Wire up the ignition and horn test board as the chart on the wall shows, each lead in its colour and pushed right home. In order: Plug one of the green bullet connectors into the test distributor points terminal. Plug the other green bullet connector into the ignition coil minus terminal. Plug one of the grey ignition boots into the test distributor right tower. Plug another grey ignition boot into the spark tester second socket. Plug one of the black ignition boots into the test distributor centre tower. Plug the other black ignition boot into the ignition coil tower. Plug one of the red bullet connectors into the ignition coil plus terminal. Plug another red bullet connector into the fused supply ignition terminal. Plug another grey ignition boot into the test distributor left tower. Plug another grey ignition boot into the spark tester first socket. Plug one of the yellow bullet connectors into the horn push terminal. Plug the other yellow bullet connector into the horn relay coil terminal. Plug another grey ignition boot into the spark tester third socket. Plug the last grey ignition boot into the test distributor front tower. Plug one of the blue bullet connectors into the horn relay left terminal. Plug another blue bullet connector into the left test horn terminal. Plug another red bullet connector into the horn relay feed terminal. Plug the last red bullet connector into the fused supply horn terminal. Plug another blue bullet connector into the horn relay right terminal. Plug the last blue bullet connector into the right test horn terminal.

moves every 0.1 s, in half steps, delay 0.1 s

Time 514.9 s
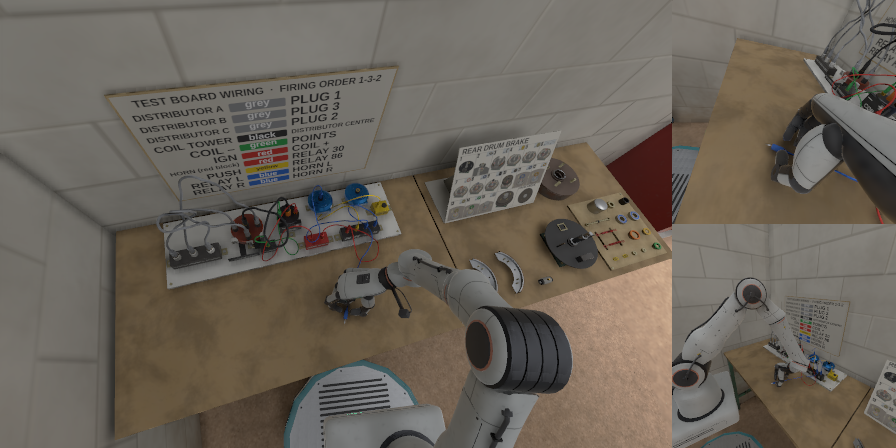C564 R534745291491594467402497518009t524545654i525589657m509562605r486557594l469556584e570600256

R502510499500500500500
R500508500
R499506498
R501498498t500500501
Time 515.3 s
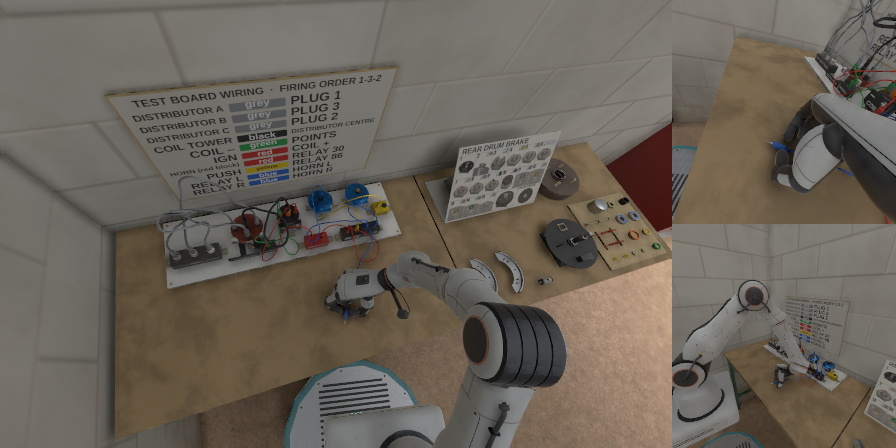C564 R534747291491594466402497519009t525545654i525589657m509562605r486557594l469556584e570602258

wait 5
R499500498
R499502498
Rt499500500
hold
hold
Rt499504500i500495500
Rt500504500
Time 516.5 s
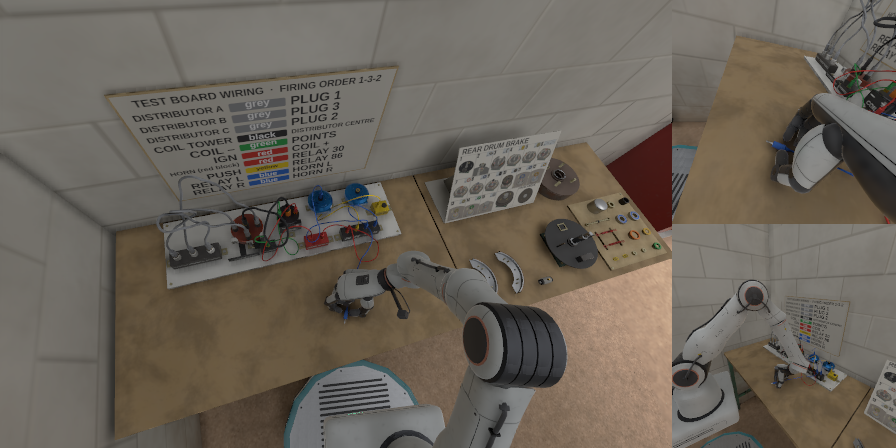C564 R534747291491594466402497519009t525545654i525589657m509562605r486557594l469556584e570602258

Ri501495500
Rt500503501i501495500
Ri501495500
Rt499503501i500495500
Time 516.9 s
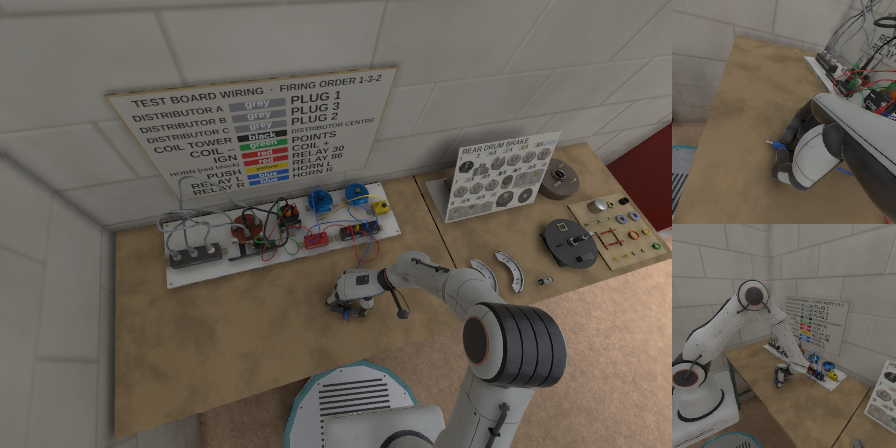C564 R534747291491594466402497519003t525549654i526583657m509562605r486557594l469556584e570602258

Rt499503500i500495500
Rt499504500i500495500
Rt500501499i501497498r500500499
Rt500502498i501497497m500500498r500500497l501500498
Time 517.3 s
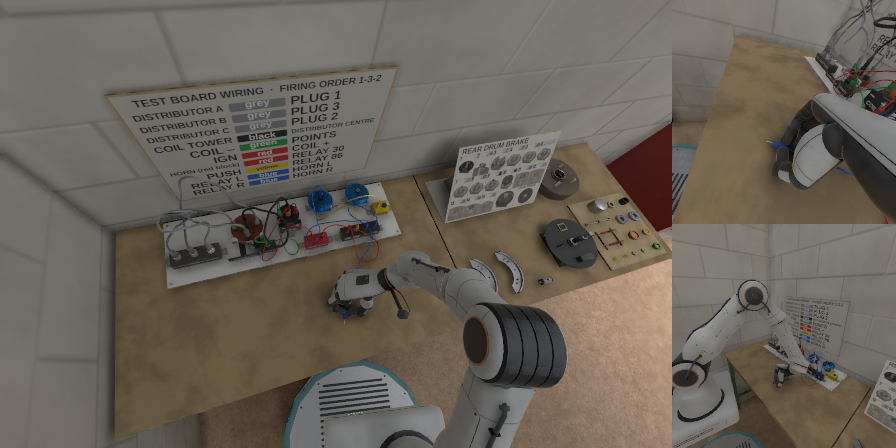C564 R534747291491594466402497519000t525551655i526579658m509562605r486557594l469556584e570602258

Rt500504498i501495497m500500496r500500496l501500497
Rm500500496r500500496l501500497
Ri500496499m500500497r500501497
hold
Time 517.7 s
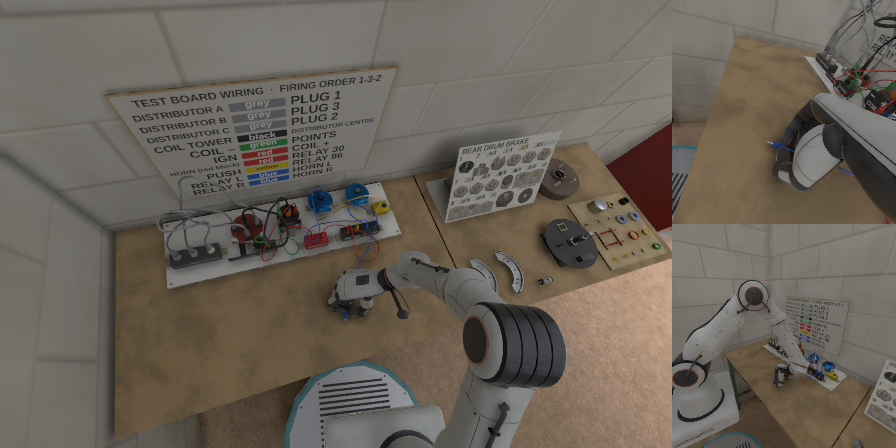C564 R534747291491594466402497519000t525551654i526577656m509562601r486557590l470556581e570602258

hold
R499484498
R500462500502500501500
R503424503509496504500m500500498r500500499l500501499
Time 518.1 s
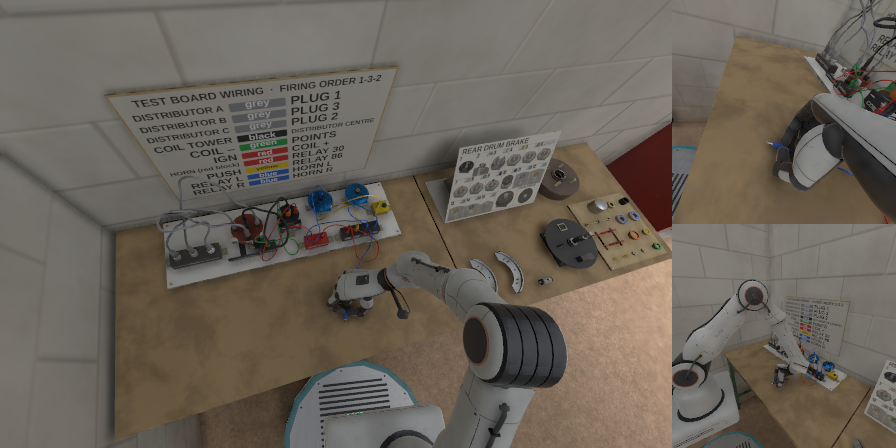C564 R534746291491594466402497519000t524551654i526577657m509562600r486558589l470556581e570601257

R505392509519490507500t501505498i501496498m500500496r499501497l500501497
R506380519528484511500t501506498i501495498m500500496r500501496l500501497
R508384527535480513500i501494497m500500496r500501496l501501497
R510398535539480514500t501507497m500500496r500501496l500501497
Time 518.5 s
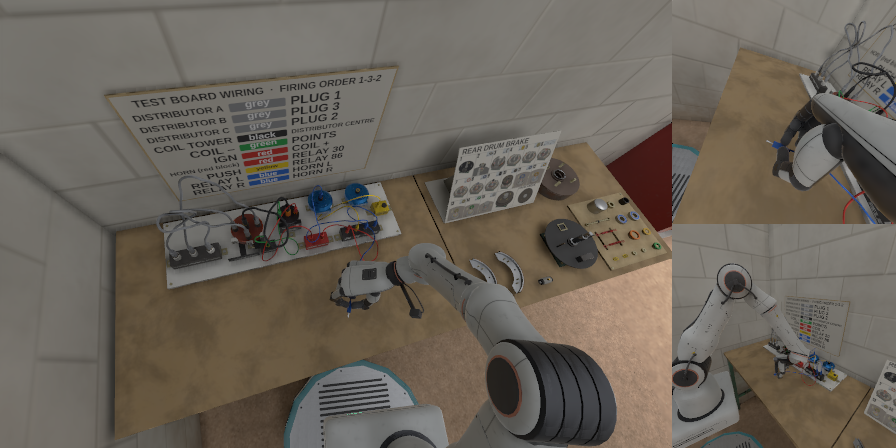C564 R534726294488597479401490512000t525552654i526577657m509562597r486559586l469557578e570590242

R510412543542478515500t501508497i501493497m500501497
R511434545542478515500t501509496i502492496
R512452542537480514500
R507476525523488508500t501510496i502491495
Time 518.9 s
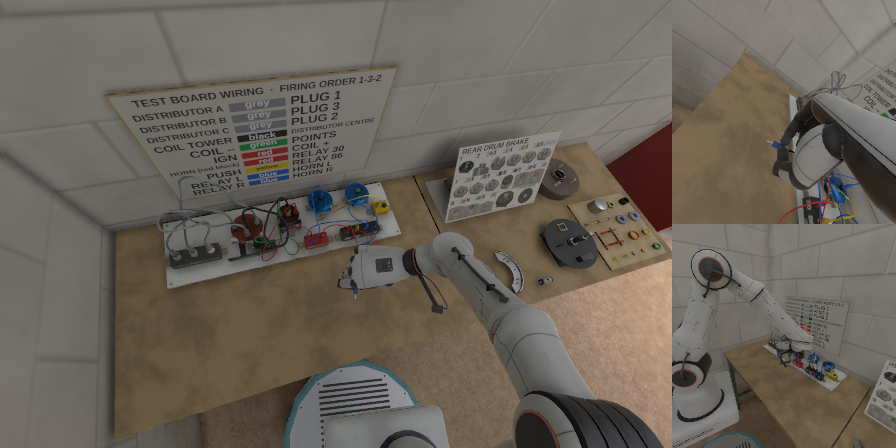C564 R536707304479597508403479491000t525552655i526577657m509563593r486559582l469558575e570584230

hold
R500500500t501511495i501490494m500500499l501500499
Rt501509495i501491495m500500498r499501498l501501498
Rt501506497i501494497m500501497l500501498
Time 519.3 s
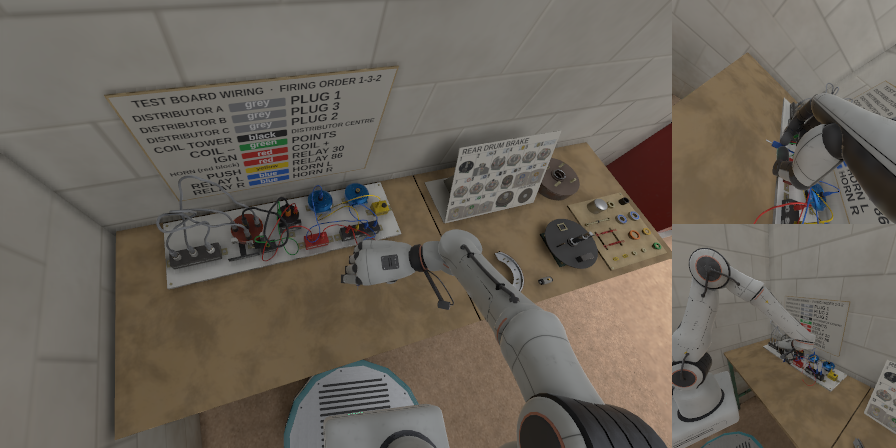C564 R536704308474595516404477484000t525552655i527577657m509563592r486559582l469558575e571584230

Rr500502498 B501496500
Rl500500499 B503484500
Rr500501499 B506469500
B509457500
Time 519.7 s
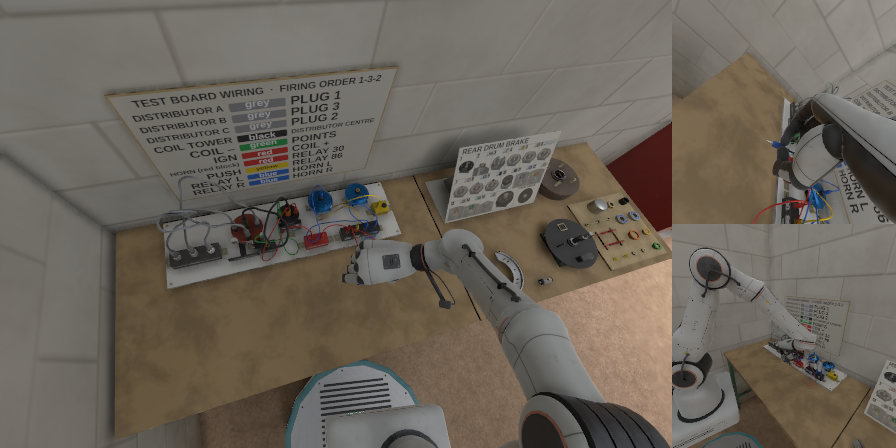C564 R538704309475595516404478484000t525552655i527577657m510564589r486561580l469559573e574584231

B510452500
B509457500
B506469500
B503485500
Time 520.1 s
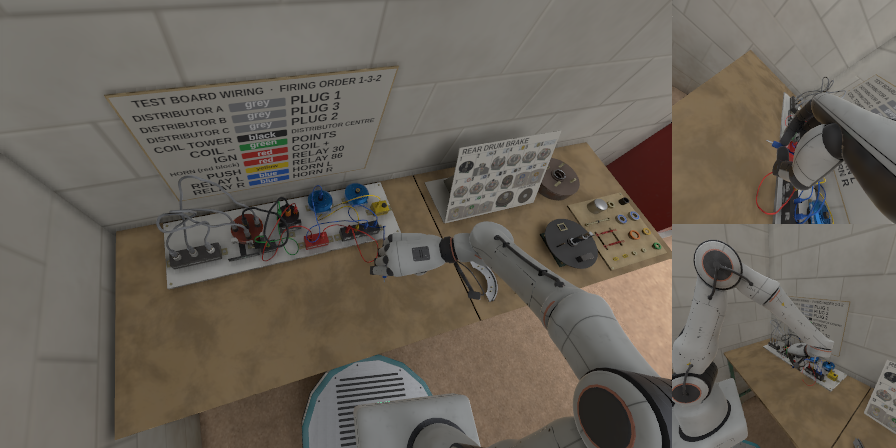C564 R558704315474595516404477484000t525552655i527577657m510564589r486561580l469559572e592584237

hold
hold
hold
hold
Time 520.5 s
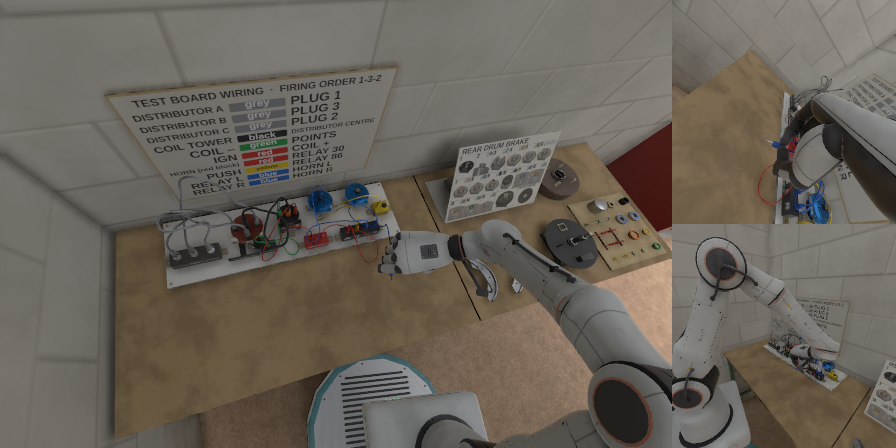C564 R561704316474595516404477484000t525552655i527577657m510564589r486561580l469559572e596584238

R501478502
R499458511502498501500
R494460545514490506500t501507497
R490478582522482512500
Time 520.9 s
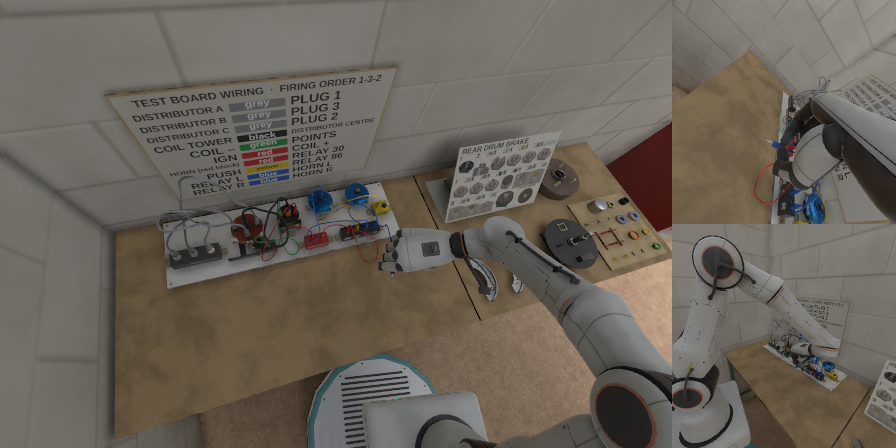C564 R561699317474595517404477483000t525552655i527577657m510564589r486561580l469559572e596583236

R487500608527478515500t501508496i501493496
R487514614532478516500t501509495i501492495
R484518613536478517500t502510495i502490495
R484518613538478518500t502512494i502489494
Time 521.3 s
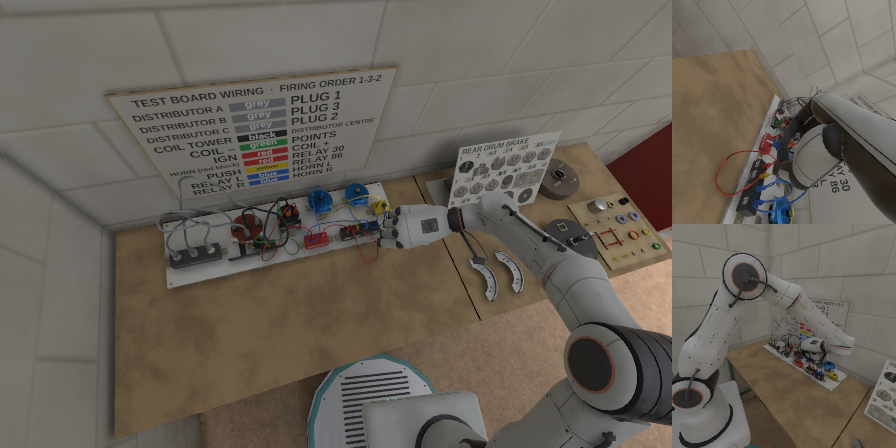C564 R557698339461587530411473464000t525552655i526577657m510564589r486561580l469559572e598591252

R483520615540478518500t502513494
R482524613540480518500i502488493
R483530607543482519500
R482534603545484520500
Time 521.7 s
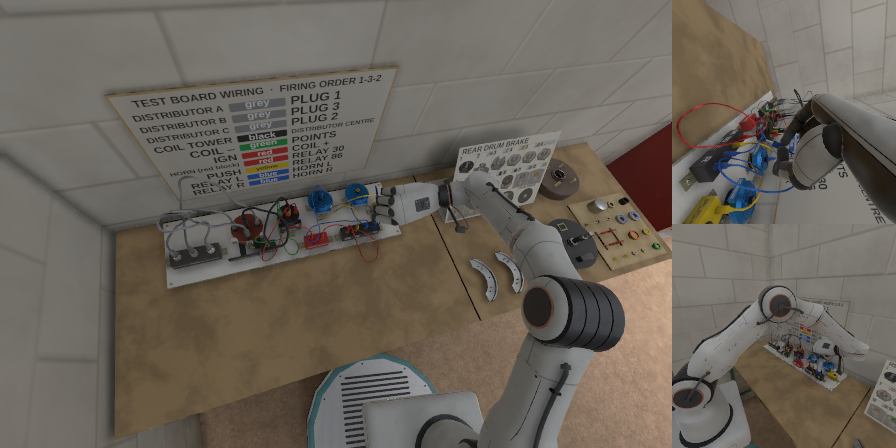C564 R552701364444571543423475442000t525552655i526577657m510564589r486561580l469559572e600609271

R482538597545488520500
R481538587543490521500
R480540576543492519500
R481542564540494516500
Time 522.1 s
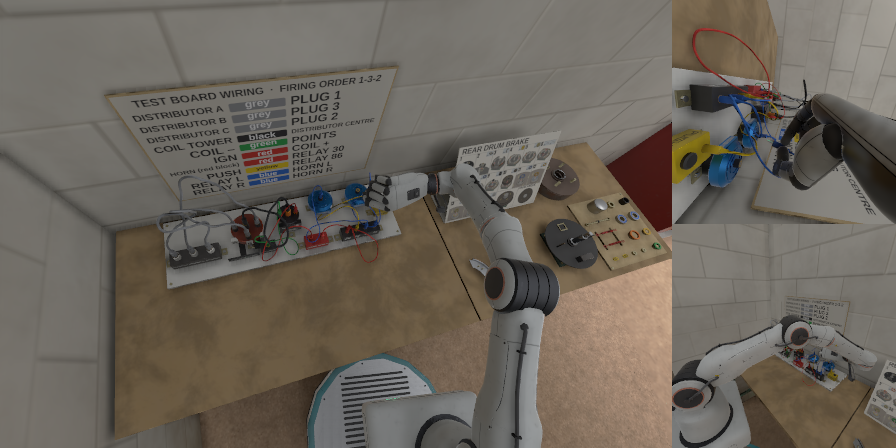C564 R547707386429546554434484427000t525552655i526577657m510564589r486561580l469559572e601634286

R483544542528498511500
R488542522514502504500
R494524508507502502500
hold
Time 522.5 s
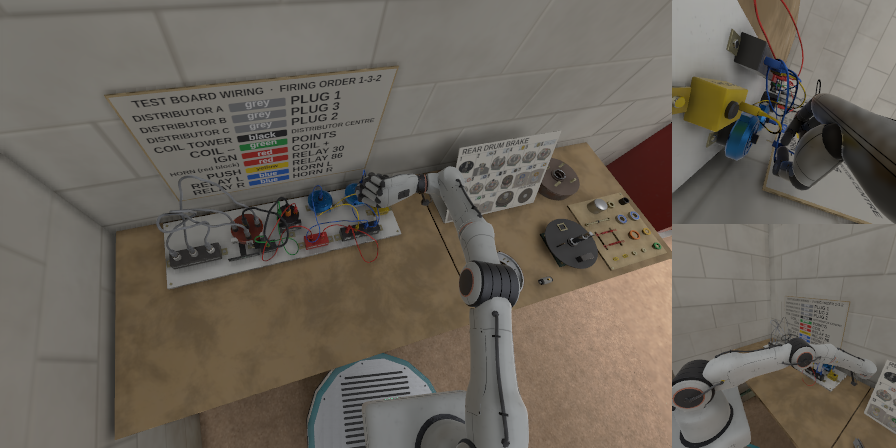C564 R543716396424529558438494422000t525552655i526577657m510564589r486561580l469559572e601654291

R502498499t501511495i502489494
Rt500508496i501492496m500500499r500500499
Rt500506497i501494497
R499498498
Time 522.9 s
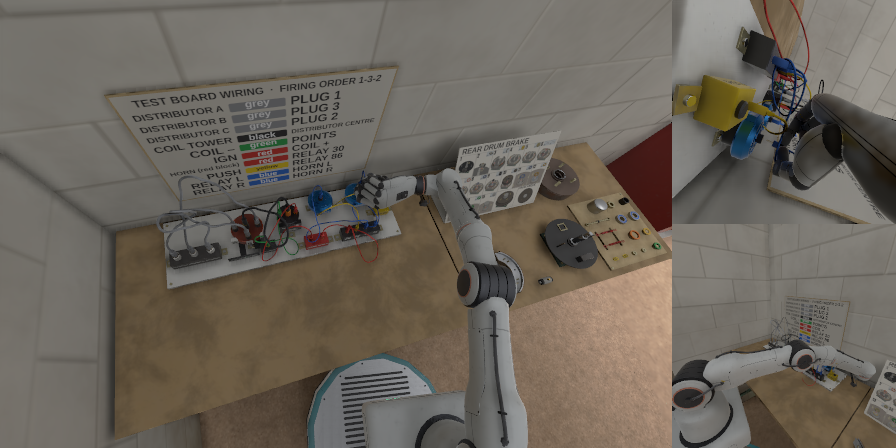C564 R543717397424528559437495422000t525552655i526577657m510564589r486561579l469559572e601656291

hold
hold
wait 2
R499500498505500495500
R499500498507500490500
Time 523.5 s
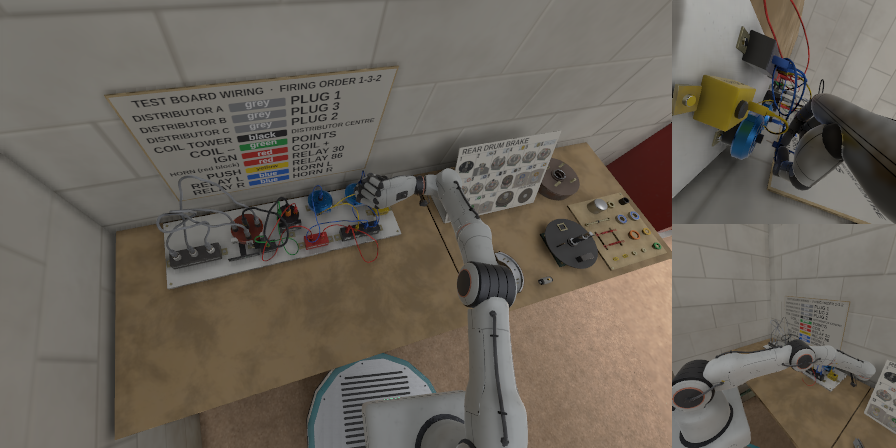C564 R543717397424528559437495422000t525552655i526577657m510564588r486561579l469559572e601655291

R499500496508500491500t500507497i501493497
R501500496505500495500
R501502498
R499504498
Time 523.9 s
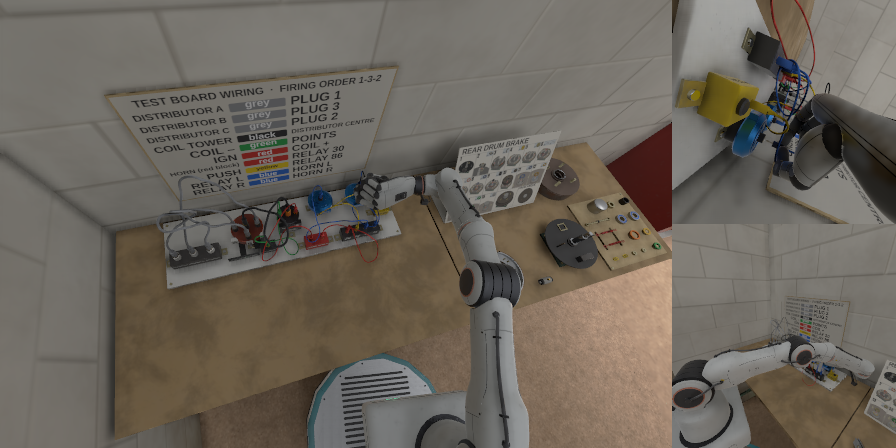C564 R543717397426529561437502422000t524552655i526577657m510564588r486561579l469559572e600651291

R499506498
R499504498t501507497
R501504498
R501504498
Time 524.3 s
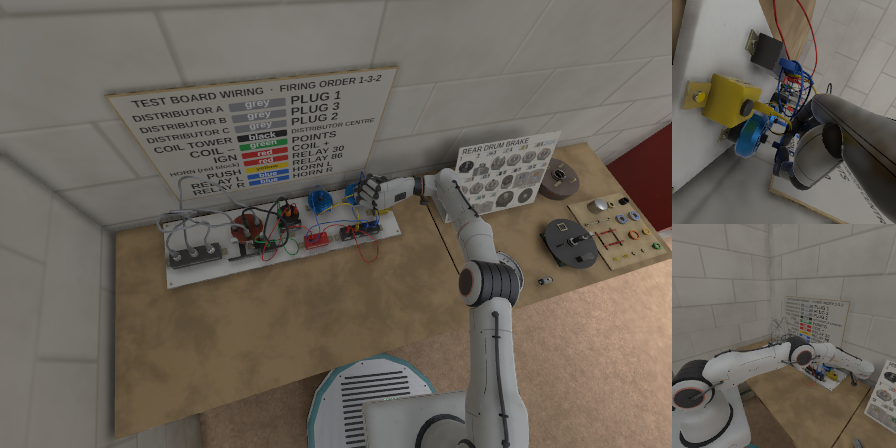C564 R543719397426530560437502422000t524552655i526577658m510564588r486561579l469559572e600652291

R499498498t502509496i502492495m500500501
Ri502491495
hold
hold
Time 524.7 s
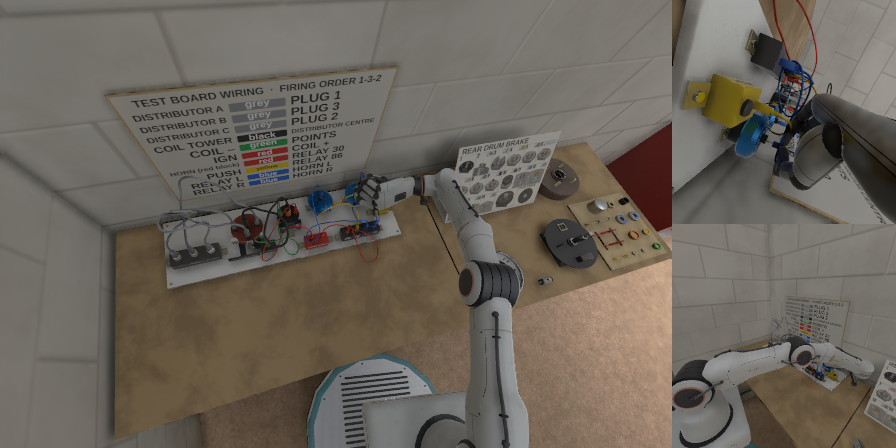C564 R543719397426530561437502422000t524552655i527577657m510564589r486561579l469559572e600652291

hold
hold
Rt501508496i501492496m500500499
R501496498t501507497i501493497
R501494498
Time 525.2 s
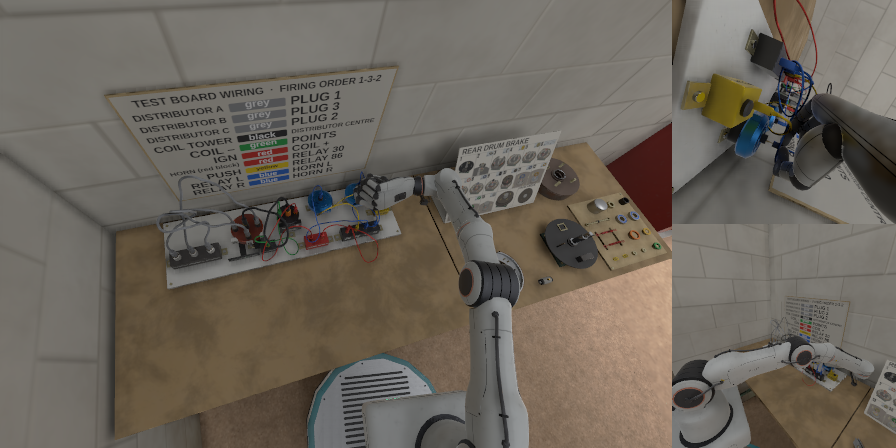C564 R543719397426530560437502422000t524552655i526577658m510564589r486561579l469559572e600652291

R501492496i501493496
R501494496499500498500
R503498495
R501500498
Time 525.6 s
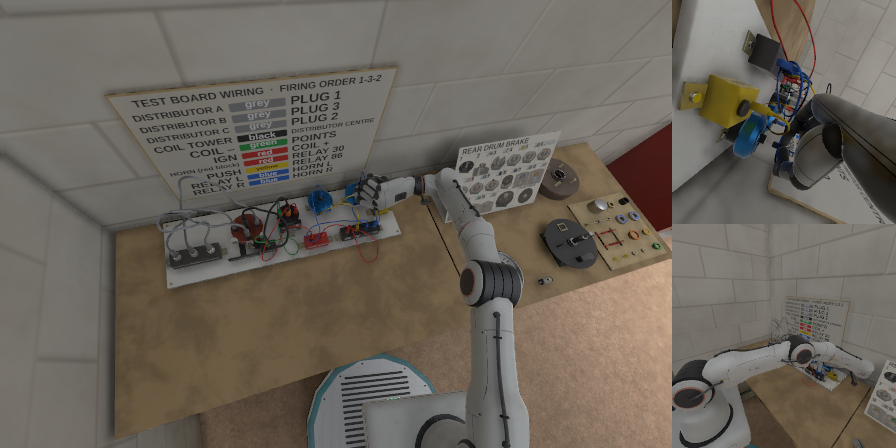C564 R543718396426530560437503422000t524552655i526576658m510564588r486561579l469559572e600651291

R501502498
R499502498
R499504498
R499504498
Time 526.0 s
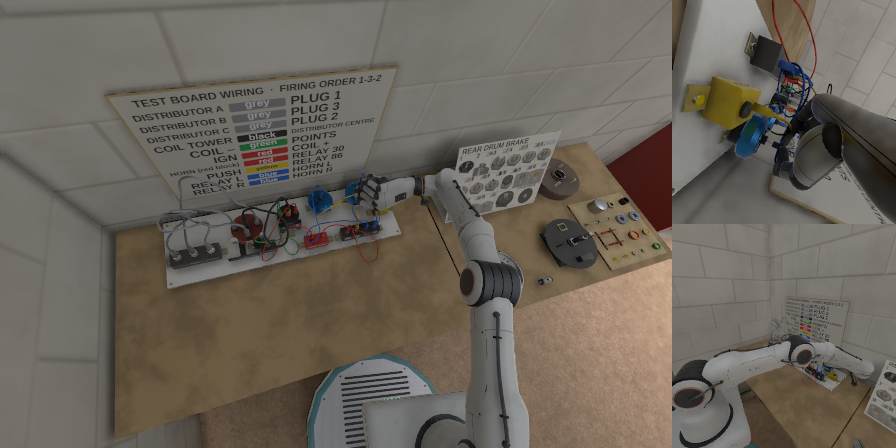C564 R543719396426531560437503422000t524552655i526576658m510564588r486561579l469559572e600651291

R501504498
R501504498
R501506498t501509496i502492496m500500501
R499506498t501510496i502491495
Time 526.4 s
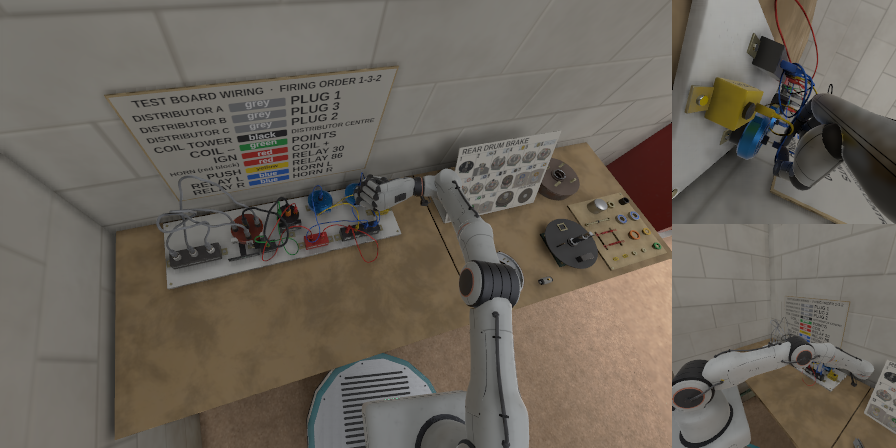C564 R543720396426530560437503422000t524552655i526577658m510564588r486561579l469559572e600652291

R499496498t502511495i502490494
hold
hold
hold
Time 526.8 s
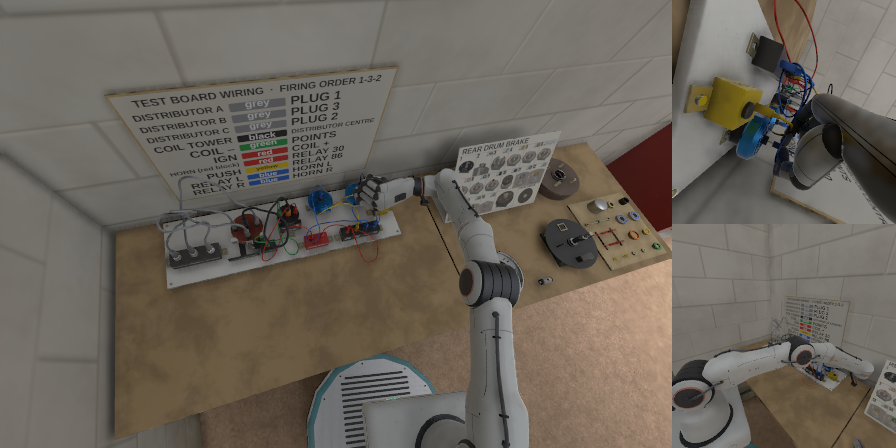C564 R543719396426531560437503422000t524552655i526577658m510564589r486561579l469559572e600652291

hold
hold
R501502498
R501506498i502489494
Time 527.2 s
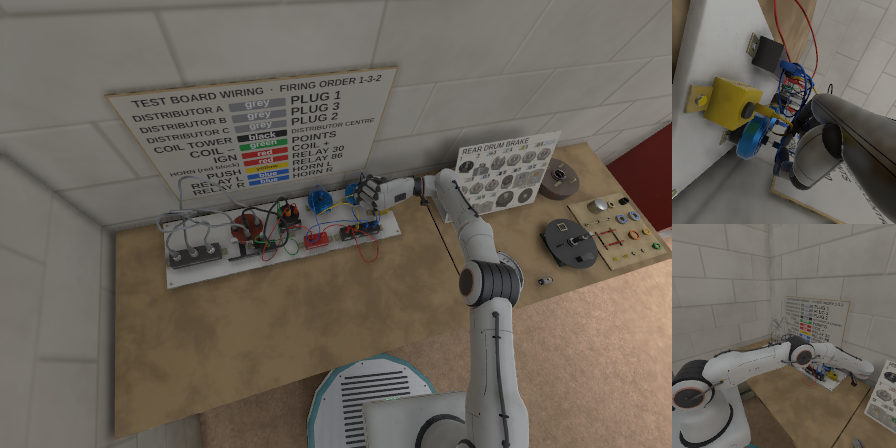C564 R543720396426531560437503422000t524552655i526576657m510564589r486561579l469559572e600652291

R503508497t502513494i502488493
R503510497t502515493i503486492
R502514499t503517491i503484490
R502512499t503519490i504482489
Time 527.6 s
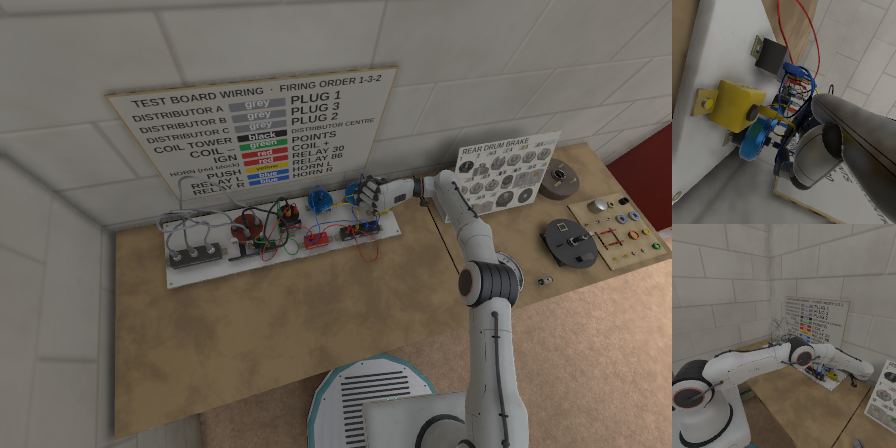C564 R543721396426530560437503422000t523552655i527577658m510564589r486561579l469559572e600653291

R504514499t504521489i502479487
R504516499t506522488i502477485
R502516499t507522488
R502520499
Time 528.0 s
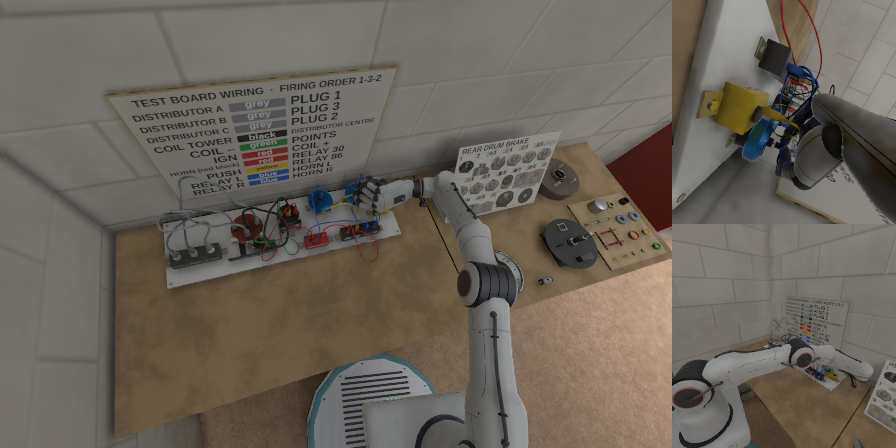C564 R543722396426530560437503422000t520553655i526577658m510564589r486561579l469559572e600654291

R501522498
R502518499
R501518498
hold
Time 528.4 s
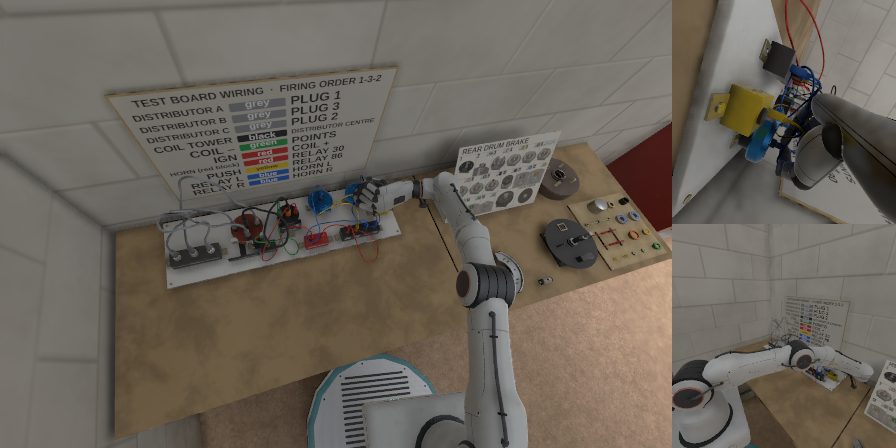C564 R543724396426530560437503422000t520553655i526577658m510564589r486561579l469559572e600656291

hold
R501508498t507520490i505480487m500500501r500500501l500500501
R501498498502500499500t505509494i502491492m499501505r500498506l502497503
R501496498t504497499i500505497m500496510r500496512l501499506
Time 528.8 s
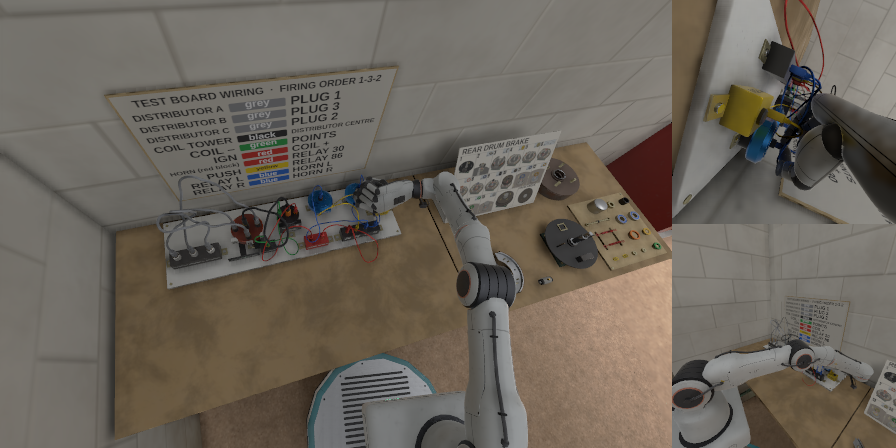C564 R543723396427531560437503422000t520553655i526577658m510564590r486561580l468559573e600656291

R501496498t504493501i499509499m500495511r500499508l501498507
R503490495499500498500t503492501i499510500m500499510r500499504
R503482497497500497500r500500503
R503476497496500495500t500498500i499504500m499501503l500500502
